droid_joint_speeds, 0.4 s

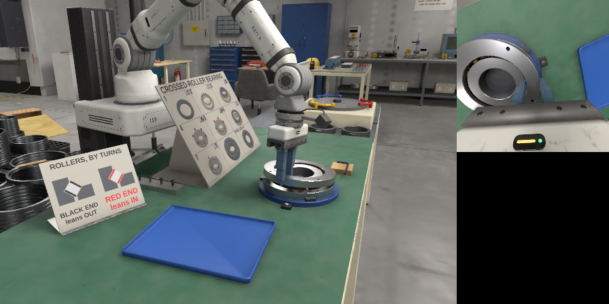R joints 7 53 85 -8 42 3, 670 -98 68, -1 -9 -100, -8 -99 9, 27. Torso joints 603. Base. Camera 1012 -834 389, -54 78 -31, 83 56 -1

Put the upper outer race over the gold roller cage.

[0.03, 0.03, -0.02, 0.12, -0.01, -0.12, 0.62, 0.000, 0.000, 0.000, 0.000]
